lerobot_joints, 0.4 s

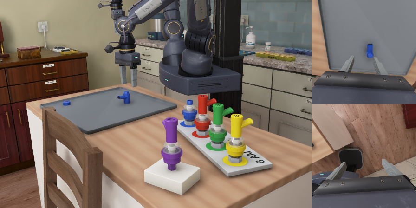R joints 11 -1 9 109 -21 72 4, 351 -294 236, 0 0 -100, 0 -100 0, 110. L joints 45 25 41 111 -45 57 47, 404 307 95, 0 0 -100, 43 -90 0, 58. Torso joints 535. Base. Camera 620 1621 421, -23 -93 -30, -97 25 -3
{"right_j1.pos": 11.3, "right_j2.pos": -1.2, "right_j3.pos": 9.1, "right_j4.pos": 109.0, "right_j5.pos": -20.9, "right_j6.pos": 72.4, "right_j7.pos": 4.3, "right_grip.pos": 100, "left_j1.pos": 44.5, "left_j2.pos": 24.6, "left_j3.pos": 40.9, "left_j4.pos": 111.0, "left_j5.pos": -44.6, "left_j6.pos": 56.8, "left_j7.pos": 46.8, "left_grip.pos": 53, "t1.pos": 534.7, "forward.pos": 0.0, "left.pos": 0.0, "turn_left.pos": 0.0}

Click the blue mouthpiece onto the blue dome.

{"right_j1.pos": 11.3, "right_j2.pos": -1.3, "right_j3.pos": 9.0, "right_j4.pos": 109.1, "right_j5.pos": -20.9, "right_j6.pos": 72.4, "right_j7.pos": 4.2, "right_grip.pos": 100, "left_j1.pos": 40.8, "left_j2.pos": 28.6, "left_j3.pos": 39.9, "left_j4.pos": 111.2, "left_j5.pos": -48.0, "left_j6.pos": 55.5, "left_j7.pos": 56.7, "left_grip.pos": 53, "t1.pos": 535.0, "forward.pos": 0.0, "left.pos": 0.0, "turn_left.pos": 0.0}
